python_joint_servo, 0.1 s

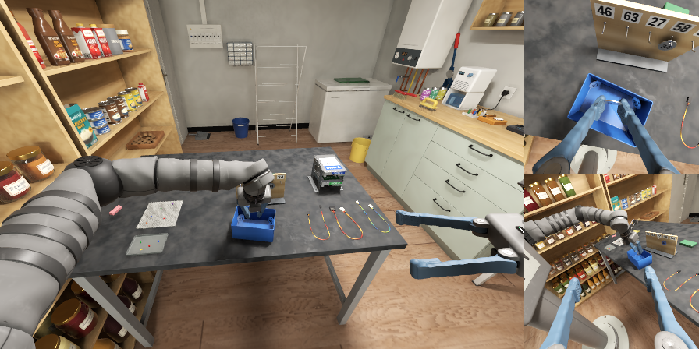R joints 4 47 27 130 -94 102 -57, 370 -238 307, 22 91 -35, 95 -29 -15, 124. L joints 89 25 -101 94 -142 93 61, 618 93 86, 36 9 -93, 25 -97 0, 24. Camera 107 9 623, 81 8 -58, 10 -99 0
right.servo_j([0.074, 0.820, 0.465, 2.267, -1.645, 1.786, -0.989])
right.gripper.move(0.124)
left.servo_j([1.548, 0.430, -1.757, 1.645, -2.482, 1.617, 1.066])
left.gripper.move(0.024)

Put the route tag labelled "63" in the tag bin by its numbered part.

left.servo_j([1.484, 0.410, -1.735, 1.531, -2.386, 1.582, 0.975])
left.gripper.move(0.022)
